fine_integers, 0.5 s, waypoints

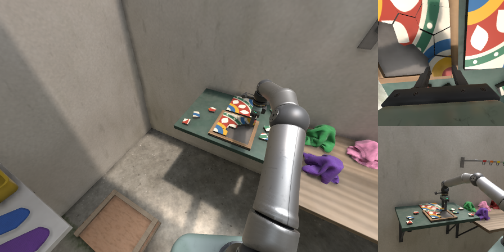R 712 -188 45, 0 0 -100, 90 -44 0, 53. Camera 14 154 664, 72 4 -70, 5 -100 0
71231,-18784,4474,26591,16635,12,5306

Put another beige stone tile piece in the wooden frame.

71252,-18685,3711,26591,16793,65,6806
